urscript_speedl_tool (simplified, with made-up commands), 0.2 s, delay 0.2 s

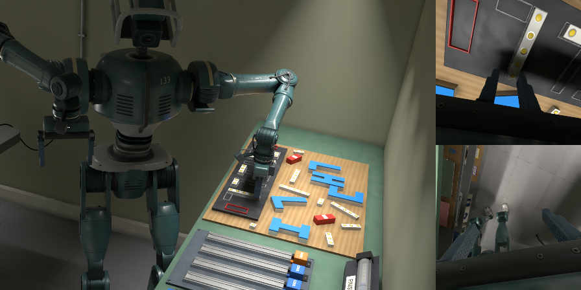R -319 689 1294, 0 100 0, -95 0 -32, 110. L 249 919 1648, 0 100 1, 15 -1 99, 31. Base. Camera 977, 5 42 91, 99 -12 0

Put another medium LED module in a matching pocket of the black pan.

right: speedl(in_tool([0.000, 0.000, 0.000, 0.00, 0.00, 0.00]), a=5)
right: rq_move(0)
left: speedl(in_tool([-0.169, -0.187, -0.001, -0.02, 0.00, -1.43]), a=5)
left: rq_move(184)
set_base([0.000, 0.000, 0.00])
